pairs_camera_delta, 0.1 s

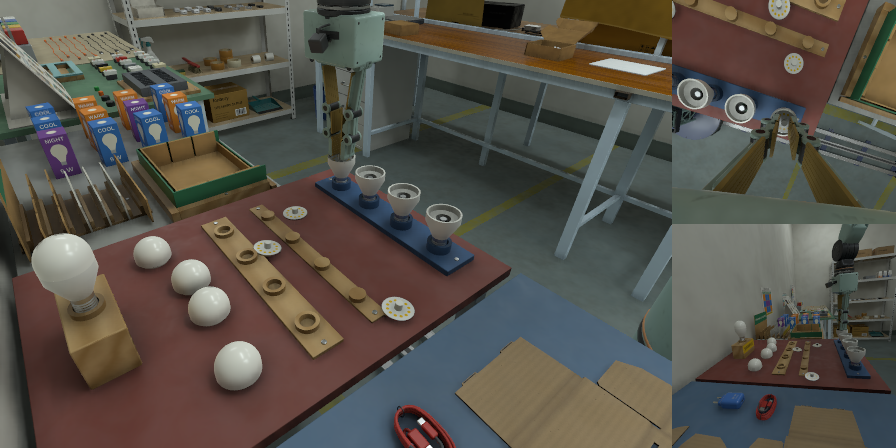R 11 -160 810, -1 82 57, -74 -39 55, 19. Base. Camera 436, 0 -82 -57

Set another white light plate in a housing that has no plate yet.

position x=-1 y=-7 z=-6 grip=+7
